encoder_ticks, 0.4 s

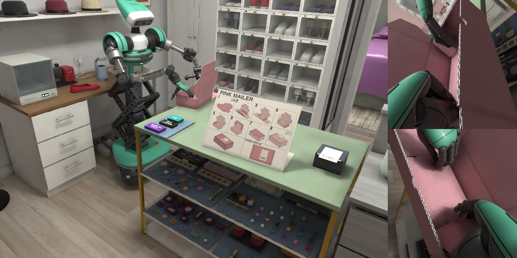R joints 50 18 -29 80 45 -84 -19, 587 -113 892, -10 -9 -99, 70 70 -13, 96, tips 15 -19 120, 21 112 121, 4 112 122, -12 113 118, -27 112 96. L joints 65 40 -73 87 58 -31 -17, 623 82 865, 44 1 -90, -47 86 -22, 0, tips 10 -41 122, 17 -53 124, 4 -52 125, -13 -52 122, -29 -53 110. Torso joints 263. Base. Camera 1798 -1555 1594, -55 71 -44, 79 62 3
2619,2254,1720,2954,2559,1089,1837,96,15,-19,120,21,112,121,4,112,122,-12,113,118,-27,112,96,2784,2500,1217,3036,2707,1691,1857,0,10,-41,122,17,-53,124,4,-52,125,-13,-52,122,-29,-53,110,263,0,0,2048

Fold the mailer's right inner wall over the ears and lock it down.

2658,2256,1737,2850,2677,1094,1596,82,15,-2,124,21,93,125,4,92,125,-13,111,119,-28,110,98,2775,2492,1209,3016,2716,1699,1849,0,19,-70,107,20,-37,117,5,-44,121,-12,-46,120,-27,-50,109,262,0,0,2048
